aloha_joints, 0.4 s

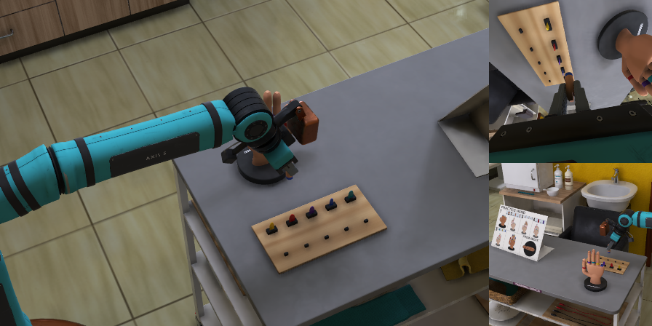R joints -18 -3 98 1 60 -3, 694 206 169, 40 14 -91, -34 94 -1, 14. Camera 501 -905 1480, 6 65 -75, 99 -13 -4
[-0.310, -0.045, 1.702, 0.013, 1.044, -0.047, 0.13]

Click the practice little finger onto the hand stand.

[-0.486, -0.091, 1.672, -0.049, 1.123, 0.104, 0.00]
